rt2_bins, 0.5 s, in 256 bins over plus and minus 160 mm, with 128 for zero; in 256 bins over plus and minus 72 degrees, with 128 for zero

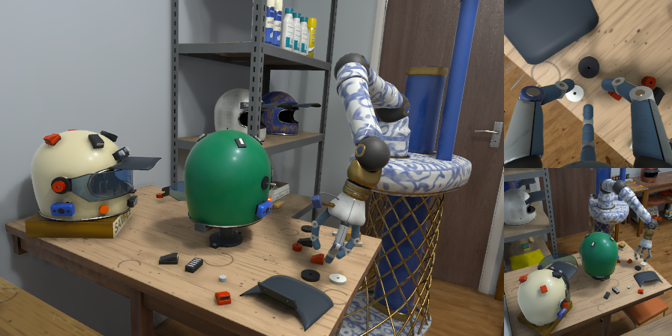R 599 182 68, 19 -21 -96, -77 -64 -1, 48, tips 0 -32 147, 28 16 147, -27 16 146. Base. Camera 1253 650 429, -63 -74 -21, -77 64 5

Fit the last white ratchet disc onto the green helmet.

0 120 149 120 147 144 124 169 128 128 128 128 128 128 128 128 128 128 128 128
